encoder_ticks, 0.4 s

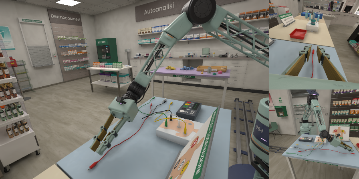R joints -2 55 91 101 48 39, 1045 288 69, 46 75 -47, 85 -52 0, 28. Torso joints 89. Camera 849 729 451, 7 -95 -30, -100 -5 -6
2022,2674,3081,3196,2597,2491,28,89

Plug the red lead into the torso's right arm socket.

2007,2702,3065,3229,2588,2467,28,89
